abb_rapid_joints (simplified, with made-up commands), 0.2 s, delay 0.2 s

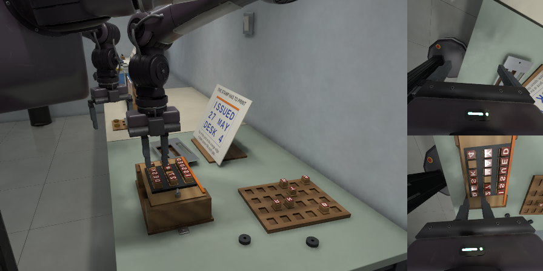R joints 99 35 -116 142 -71 -11 128, 249 -123 904, 0 0 -100, 92 -40 0, 28. L joints 94 69 -112 131 -75 -11 53, 330 257 891, 0 0 -100, 99 -13 0, 110. Torso joints 749. Base. Camera -87 -661 1203, 63 69 -36, 74 -67 -1
T_ROB_R: MoveAbsJ [99.3,34.8,-116.2,142.4,-71.0,-11.5,127.7], v10, fine, tool0;
T_ROB_R: g_MoveTo 27.7;
T_ROB_L: MoveAbsJ [93.9,68.9,-111.8,130.6,-75.0,-10.8,52.6], v10, fine, tool0;
T_ROB_L: g_MoveTo 110.0;
Set_torso [748.6];
Set_base [0.0,0.0,0.0];

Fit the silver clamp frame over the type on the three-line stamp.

T_ROB_R: MoveAbsJ [99.2,34.5,-116.2,142.8,-71.2,-11.7,128.2], v200, fine, tool0;
T_ROB_L: MoveAbsJ [94.0,69.2,-111.8,131.1,-75.1,-11.0,52.8], v200, fine, tool0;
Set_base [-36.9,3.7,0.6];
